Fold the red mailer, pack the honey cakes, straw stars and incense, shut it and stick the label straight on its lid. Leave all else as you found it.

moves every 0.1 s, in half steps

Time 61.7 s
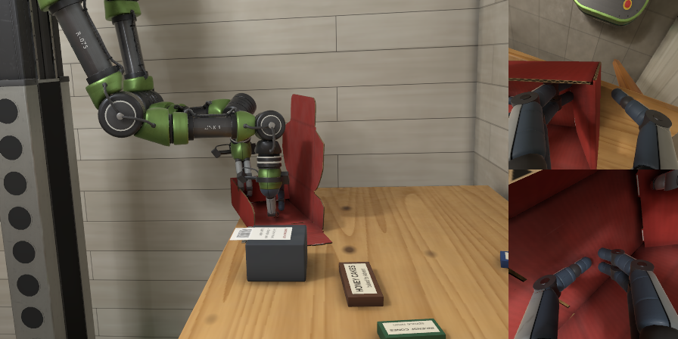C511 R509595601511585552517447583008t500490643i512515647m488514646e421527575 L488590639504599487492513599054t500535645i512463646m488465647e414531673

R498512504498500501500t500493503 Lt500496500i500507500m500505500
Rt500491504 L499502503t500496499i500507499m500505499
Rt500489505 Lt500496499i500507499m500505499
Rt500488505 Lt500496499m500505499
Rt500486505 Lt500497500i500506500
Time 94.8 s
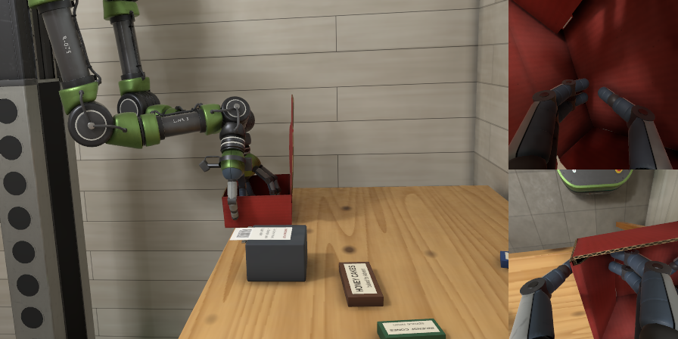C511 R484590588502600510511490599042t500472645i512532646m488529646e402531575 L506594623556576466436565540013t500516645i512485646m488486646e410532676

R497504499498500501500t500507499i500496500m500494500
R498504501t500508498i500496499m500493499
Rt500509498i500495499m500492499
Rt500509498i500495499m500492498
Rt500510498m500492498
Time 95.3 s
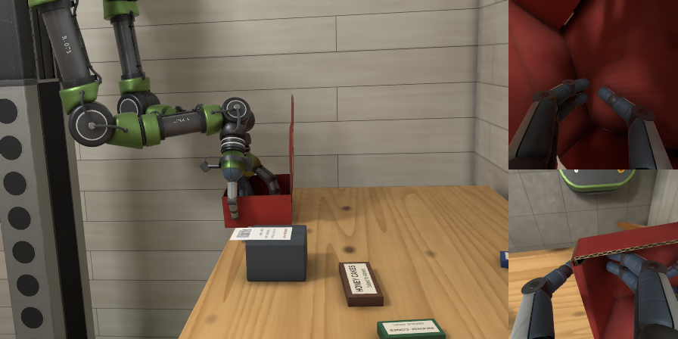C511 R484590587501600509511491599035t500474644i512526645m488526646e402531575 L506594623556576466436565540013t500516645i512485646m488486646e410532676

Rt500511497i500496499m500492498
R499502503500500500500t500512497m500492498
R499502503498500501500t500512497i500497499m500492498
R499502503497500502500t500513497i500497500
R499504503496500501500t500514496i500495499m500490498
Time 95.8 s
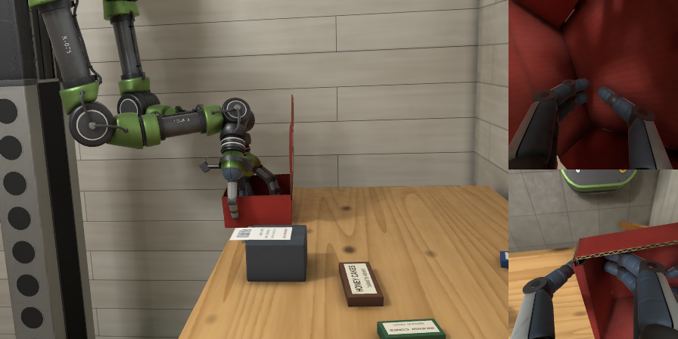C511 R483591587501600507511493599029t500476644i512522645m488523645e403531575 L506594623556576466436565540013t500516645i512485646m488486646e410532676

R499504503500500500500t500515496i500495499m500490498
R498502501506500498500t500515496i500495499
R497502499516500499500t500515495i500496499m500492498
R499502498525500498500t500515495
R501500497532500498500t500517494i500494499m500490497
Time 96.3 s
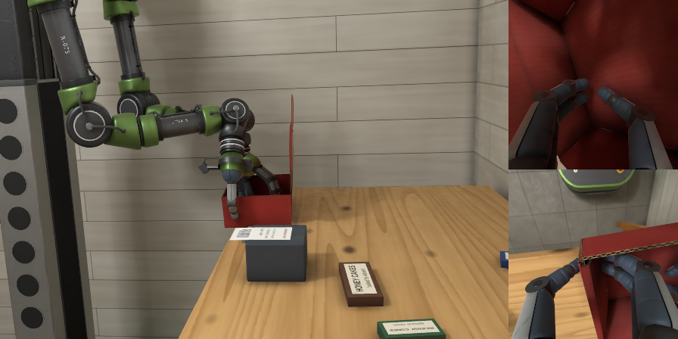C511 R483591586502599512511488599021t500480643i512518644m488518645e401531574 L506594623556576466436565540013t500516645i512485646m488486646e410532676

R499500496534500497500t500517495i500493499m500489497
R499500496534500497500t500517494i500493498m500488496 Lt500527505
R498502497534500497500i500491496m500486495
R499502498529500497500t500516494i500489495m500485494
R500502500522500497500m500484494
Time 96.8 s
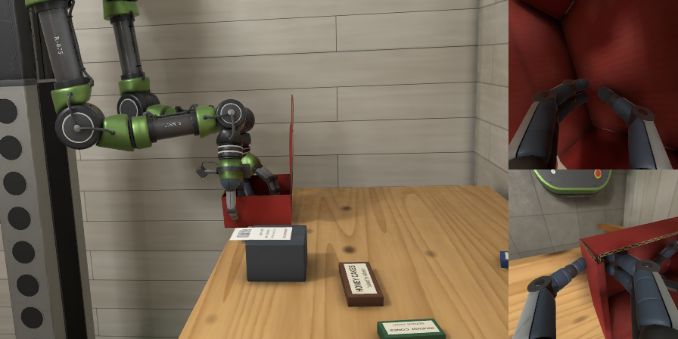C511 R483591585504594535510465593018t500484642i512518645m488519646e397532572 L506594623556576466436565540013t500516646i512485646m488486646e410532676

R499500503515500497500t500516494i500488495
Rt500516494i500487495m500483493
R501500504
Rt500517493i500486494m500482492
hold
Rt500519492i500484493m500480491
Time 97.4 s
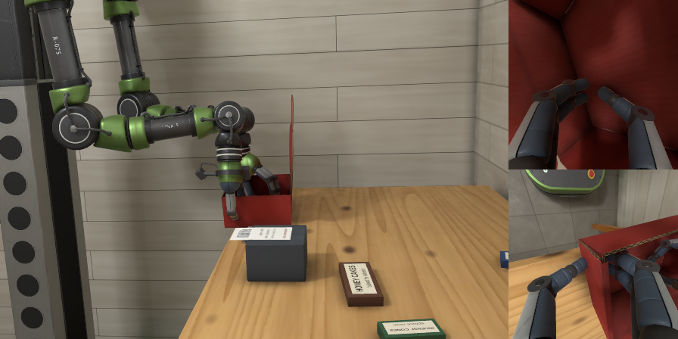C511 R483591584505592539510460591017t500484642i512518645m488519646e396532571 L506594623556576466436565540013t500516646i512485646m488486646e410532676

hold
Rt500520492i500483492m500479491
hold
R501500504504500499500t500521491i500482491m500478490
R499500503507500500500
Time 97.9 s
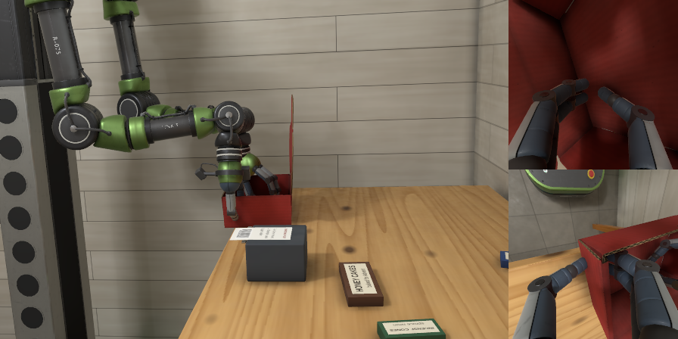C511 R483591584505592540510460591016t500485642i512517644m488518646e396532571 L506594623556576466436565540013t500516646i512485646m488486646e410532676

R499500503513500498500t500522490i500481491m500477489
R499500503519500500500
R500500500521500498500
R501500502519500497500
R499500503515500497500
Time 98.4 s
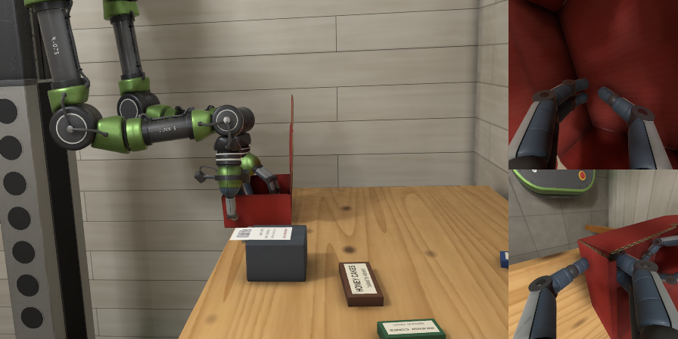C511 R483591584505587549509451586010t500487641i512514643m488514644e396532571 L506594623555576466436565540013t500516646i512485646m488486646e410532676

hold
Rt500522491i500484492m500482492
hold
hold
hold
R503498508497500499500
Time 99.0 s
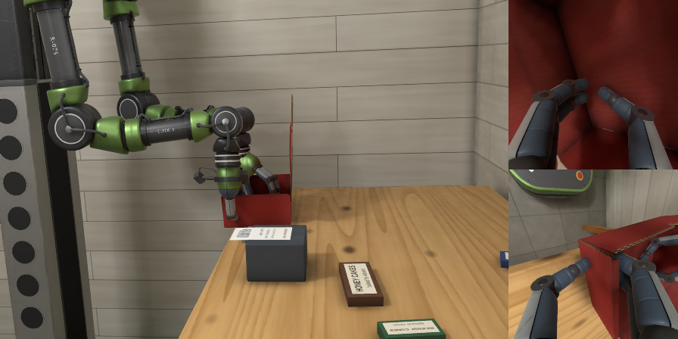C511 R483591584506586550509449586006t500488642i512511642m488511644e395532571 L505594623555576466436565541013t500516646i512485646m488486646e410532676

R502500511488500500500
R503500512478500503500
R503502515466500503500
R503506515457500504500 Lt500527504
R504508517453500505500
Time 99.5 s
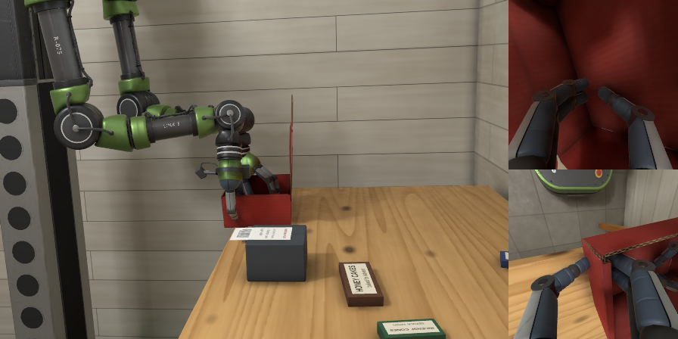C511 R483591584504596529510471595005t500488642i512509641m488510643e397532572 L505594623556576466436565541013t500516646i512485646m488486646e410532676

R504512517460500505500
R503516515467500505500
R503520512478500503500t500525486i500491498
R502524511487500502500
R502526511492500503500
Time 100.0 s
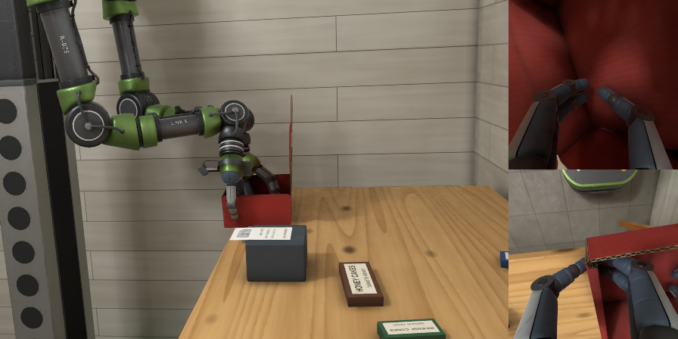C511 R483592584502600507511493599003t500489641i512509641m488509642e401531574 L505594623556576466436565541013t500516646i512485646m488486646e410532676

R502526511
R502526511499500503500
R502526511
hold
hold
R504522509501498502500
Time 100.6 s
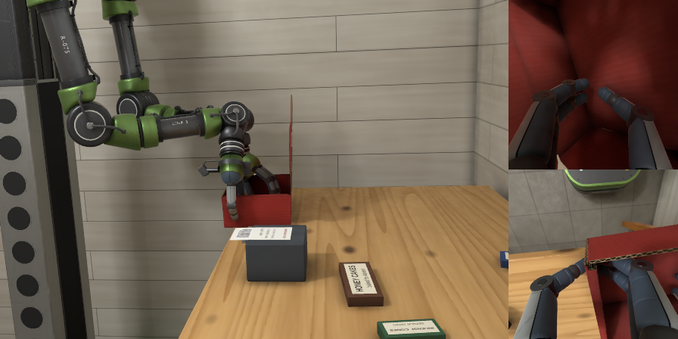C511 R483593584502600505511495599003t500489641i512509642m488509642e402531575 L505594623556576466436566541013t500516646i512485646m488486646e410532676

R505518508
R511512505499496503500 L492522503
R516508502499494503500t500522489m500486494
R518502498498494501500t500520491i500492497m500487495
R519500497t500515494i500494498m500490497
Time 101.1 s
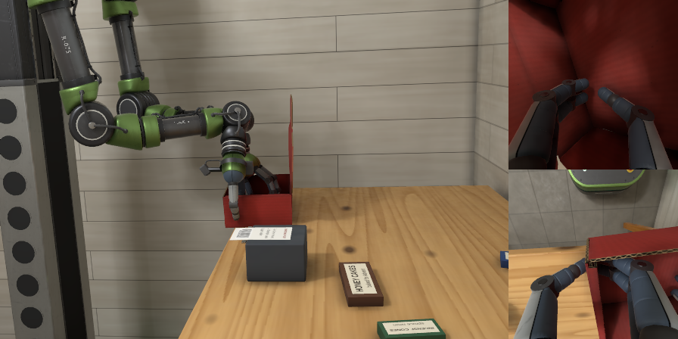C511 R484592584500600504508496600004t500489641i512509642m488510643e403531575 L505594623556575466436566540013t500515645i512485646m488486646e410532676

R517500496500498500500t500505498i500498499m500496499 L492522503
R513498498500498500500t500500499i500499499m500499499
R509488499t500499499i500501499m500500499
R506476501t500501499i500499499m500499499
R503452501t500500499i500500499m500500499
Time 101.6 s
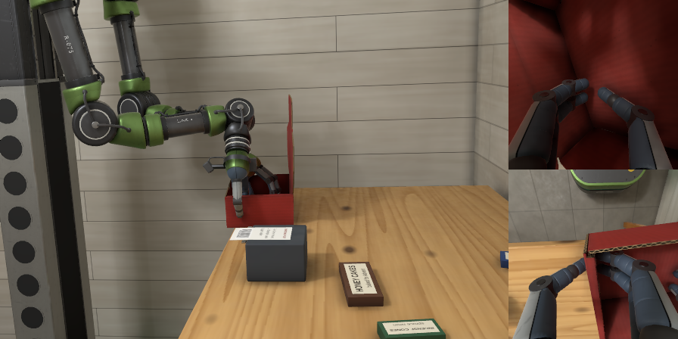C511 R486589584500600503507497600008t500487641i512511642m488511643e404531575 L506594623556576466436565540012t500515645i512485646m488486646e410532676

R500430500502500499500t500497500i500503501m500503500
R501412497506500494500t500488502i500513503m500513502
R504406495513500491500t500488503i500511503m500511502
R512414490526506485500t500487503i500514503m500513503
R520428482540512481500t500493502i500508502 Lt500528505
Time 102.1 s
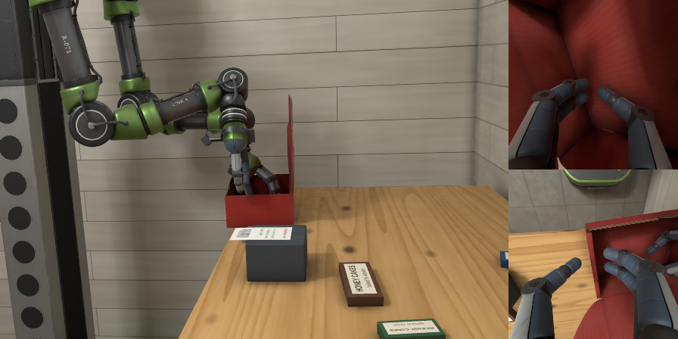C511 R488571583507599513508486599036t500473644i512525646m488525646e403531574 L506594623556576466436565540012t500515645i512485646m488486646e410532676

R526444478553518475500t500493501i500509501m500509501
R530452476561522472500
R530454476566526473500t500493500i500507500m500507500
R530454476568530477500t500496500m500504500 Lt500529505
R529454479571532480500t500494500i500506500m500506500
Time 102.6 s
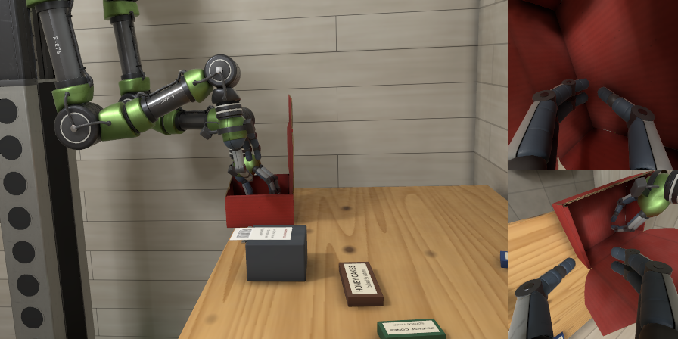C511 R495560579531579553518441578053t500465645i512534646m488534646e399532570 L506594623556576466436565540012t500515645i512485646m488486646e410532676

R527454480569534486500
R525452484570534490500t500494500i500506500m500506500
R526452488570536497500
R529450493570534504500t500494500i500506500m500506500
R529450497569532514500t500496500i500504500m500504500
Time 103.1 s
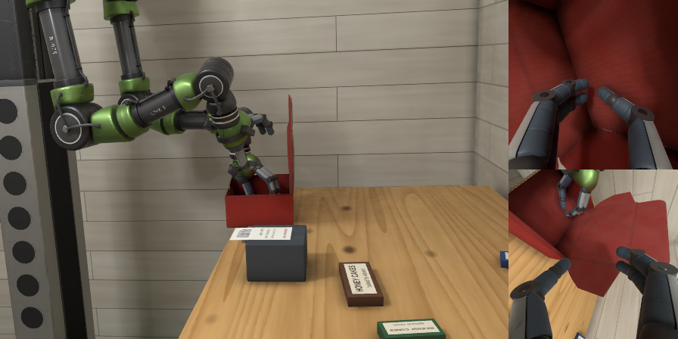C511 R501548576552543574530410531068t500457645i512542646m488542646e399532567 L506594623556576466436565540013t500515645i512485646m488486646e410532676

R534448504568530523500t500494500i500506500m500506500
R538448511566526531500t500497500i500504500m500504500
R543448518562522536500t500497500i500504500m500504500
R545452521556516538500 Lt500530504
R538462521544512531500
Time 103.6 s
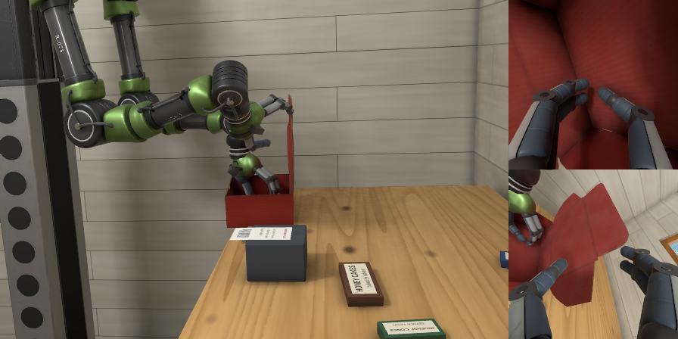C511 R509538579558521578551415485078t500452645i512547646m488547646e408530563 L506594623556576466436565540013t500515645i512485646m488486646e410532676

R528474517531508522500
R515486512519506514500 Lt500530505
R506494506509502506500
hold
hold
hold
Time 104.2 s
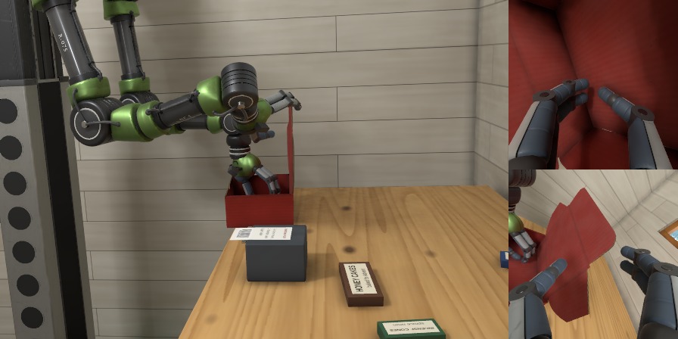C511 R513534581559516579559425471078t500452645i512547646m488547646e411529562 L506594623556576466436565540013t500515645i512485646m488486646e410532676

hold
R498500501
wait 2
R503500508
R509502518500498500500
R522506533498496501500
R532510546497494499500 L491520501
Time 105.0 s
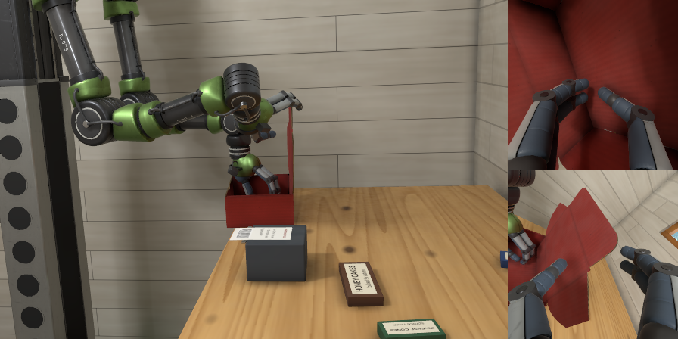C511 R514535583559516579559424471078t500452645i512547646m488547646e413529562 L506594623556576466436565540013t500515645i512485646m488486646e410532676

R535510549494492494500
R527512545490490488500
R513508527482490476500 Lt500530504
R500506512475490466500
R489504498471490457500
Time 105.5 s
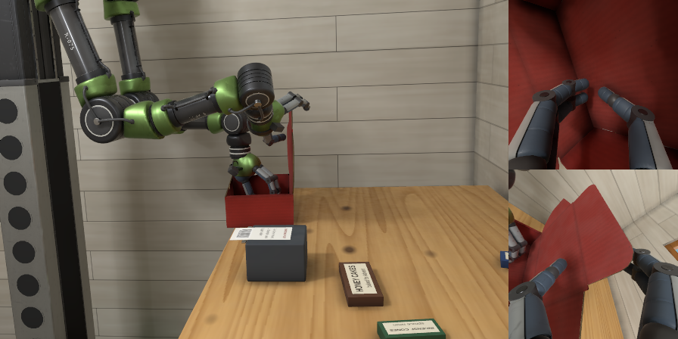C511 R520537591555517582551416484078t500452645i512547646m488547646e416528564 L506594623556576466436565540013t500516646i512485646m488486646e410532676

R483502492468490452500
R480502487466490448500
R478504488466490448500
R477508487466490448500
R477510487466490448500
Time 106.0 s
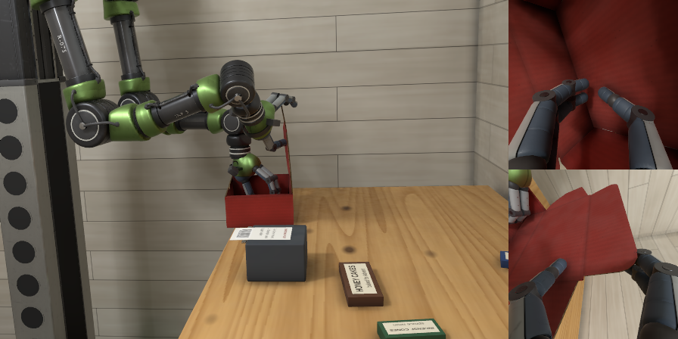C511 R515538589554517582516402510080t500452645i512549646m488547646e407531566 L506594623556576466436565540013t500516646i512485646m488486646e410532676

R477516487466490448500t500499501
R480520487466490448500i500496501
R481530489468492452500i500495501
R482540490471494457500i500494501
R481550493480496470500i500492501
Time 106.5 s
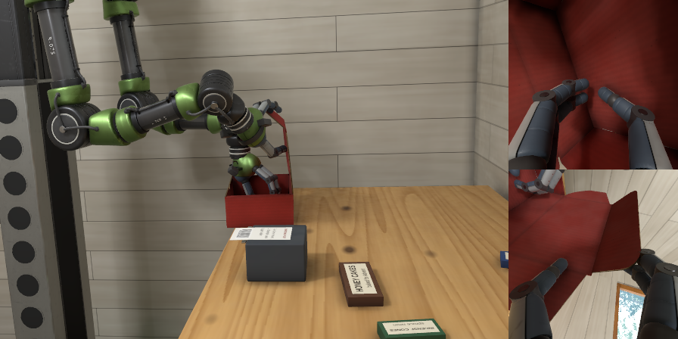C511 R510542587554517582480408533081t500453646i512554646m488547646e395532569 L506594623556576466436565540013t500516646i512485646m488486646e411532676

R482556498491498487500i500489501
R485560503503502505500t500500499i500495501m500498500
R490562507514506522500t500506500i500493501m500495501
R492562510523508535500t500512499i500487501m500490500
R496562512527508545500t500516499i500478502m500486500
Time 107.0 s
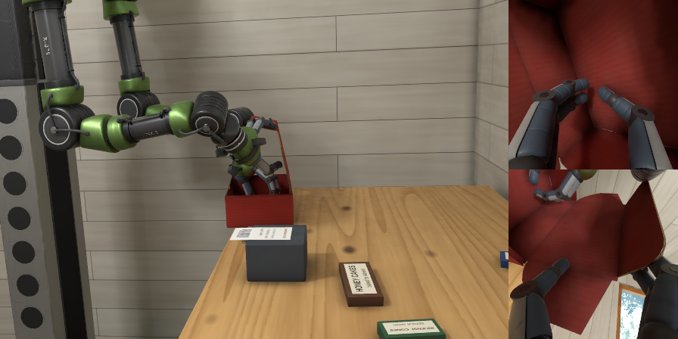C511 R508552587555516582484406529084t500458645i512565645m488552646e392532570 L506594623556576466436566540013t500516646i512485646m488486646e411532676

R502564513524508544500t500511499m500482500
R509562511521508539500t500488500i500481501m500489501
R515550509514506529500t500484501i500485500m500482502 Lt500529504
R518534505i500489500m500481502
R511516502502500511500i500500501m500480501
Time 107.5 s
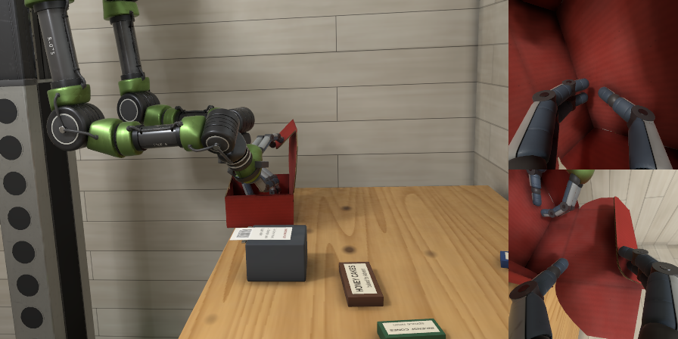C511 R509562589555516582507401515079t500453646i512543646m488555646e397532568 L506594623556576466436565540013t500516646i512485646m488486646e410532676

Ri500504500m500482500
Rm500485500
hold
hold
Ri500501500m500493500
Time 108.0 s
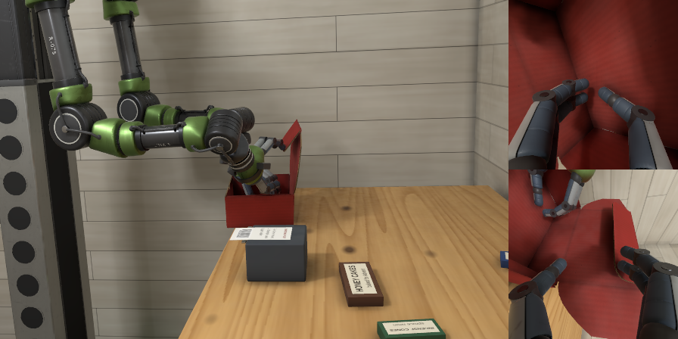C511 R509563589554517582509401515077t500451646i512547646m488543647e398532568 L506594623556576466436565540013t500516646i512485646m488486646e410532676

Rm500494500
Rm500495500 Lt500528504
R498498501499500498500t500501500i500499500m500497500
R494490502497500495500t500506500i500495500m500495500
R489476498490498485500
R487460494482496473500t500505500i500495500m500494500
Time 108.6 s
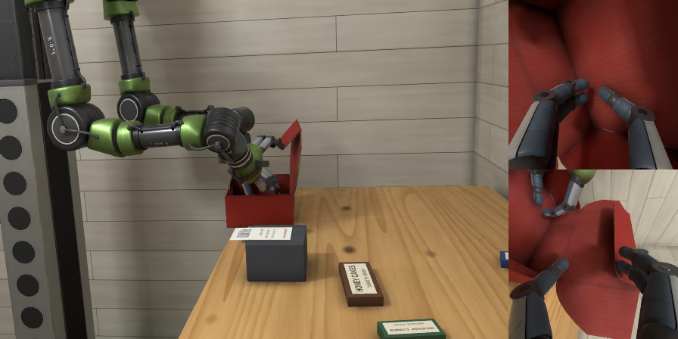C511 R508561589555517582505402517070t500456646i512544646m488542647e396532569 L506594623556576466436565540013t500516646i512485646m488486646e410532676

R490444492477492465500t500505500i500495500m500493500
R499432491475492462500t500505499i500495500m500493499
R506428487479494468500t500505499i500495500m500493499
R503430479485496477500t500506499i500494499m500493499
R493442464t500506500i500493500m500493500
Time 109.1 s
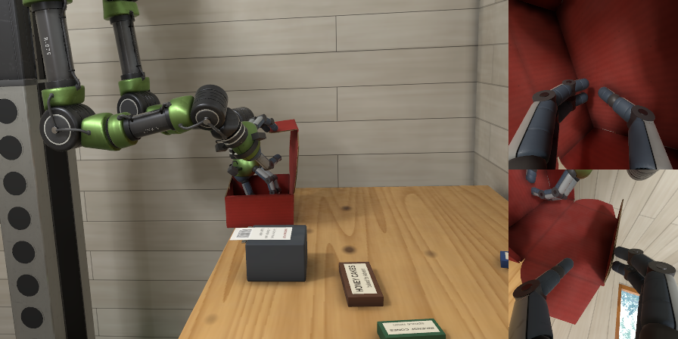C511 R508549586555517582482407532057t500462645i512538646m488534646e392532570 L506594623556576466436565540013t500516646i512485646m488486646e410532676

R484456446497500499500t500505500i500494500m500495500
R486472428502502511500t500506500i500494500m500494500
R501488413506506524500t500506499i500494499m500494499
R526504409511508538500t500501500i500499500m500501500
R556518411517512551500t500509498i500493499m500494499
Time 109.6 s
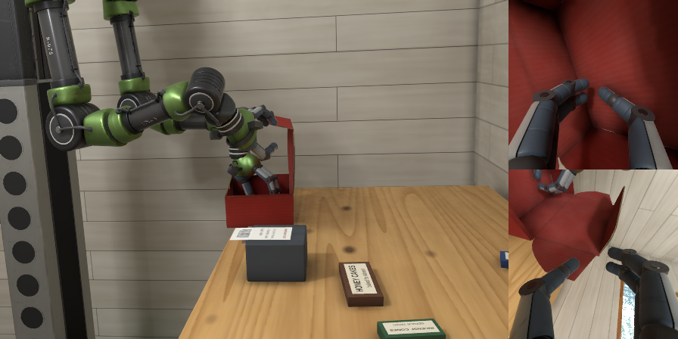C511 R507542570555522581491406531040t500471644i512529646m488526645e398532566 L506594623556576466436565540013t500516646i512485646m488486646e410532676

R575536425517510551500t500501501i500498501m500499501
R580552447515506541500i500500501m500501501 Lt500527504
R569562474509502525500t500506499i500494499m500495499
R550562496503498508500t500502500i500497500m500498500
R529550507497496499500t500503501i500496501m500496501 L492520503
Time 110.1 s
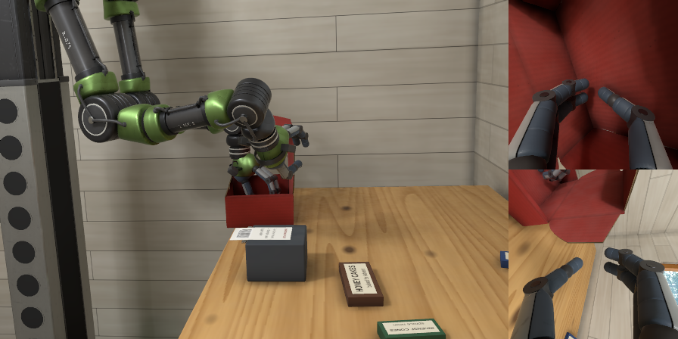C511 R521552559552527581517404521030t500476644i512524646m488523646e419526556 L506594623555576466436565541013t500516645i512485646m488486646e410532676

R513532508497496495500t500502501i500497501m500498501
R504514507i500495500m500496500
Rt500504500i500494500m500496500
Rt500506498i500495498m500495498
Rt500516494i500488496m500488496
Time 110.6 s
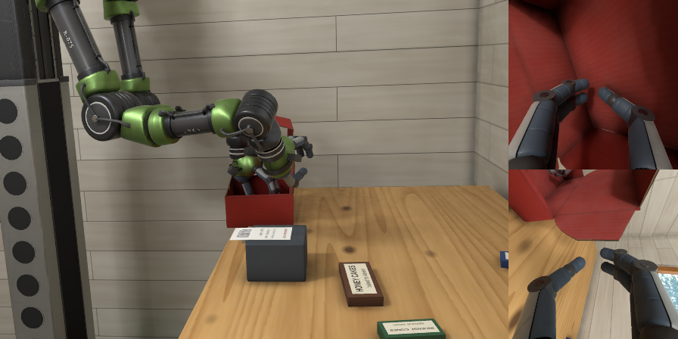C511 R524557560551527582514404523022t500480645i512518647m488518646e420526556 L506594623555576466436565540013t500516645i512485646m488486646e410532676

Rt500503499i500497499m500498499
Rt500508497i500492498m500493498
Rt500494503i500504502m500504502
Rt500504499i500497499m500497499
Rt500495503i500504502m500503502 Lt500528505
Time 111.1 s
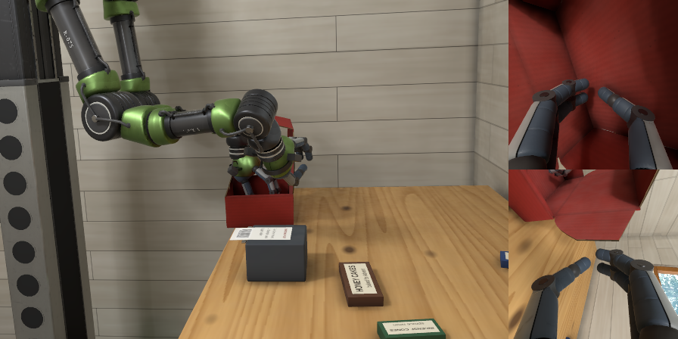C511 R524557560551527582514404523006t500489643i512512645m488512644e420526556 L506594623555576466436565540013t500516645i512485646m488486646e410532676

Rt500503499i500496499m500497499
Rt500495502i500503502m500504502
Rt500504498i500497499m500497499
Rt500496502i500503501m500503502
Rt500497502
hold
Ri500502501
